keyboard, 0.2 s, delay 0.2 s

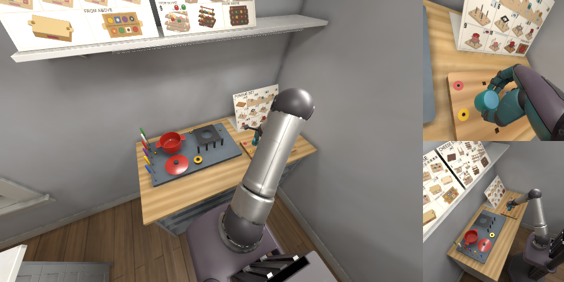R 302 714 629, 0 100 0, 31 0 95, 37, tips 15 16 124, 24 68 125, 6 68 126, -10 43 56, -22 42 50. Base. Camera 832, 0 76 65, 100 0 0

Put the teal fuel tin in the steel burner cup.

> d33 f8 w9 e3 x15 index 0 -1 0
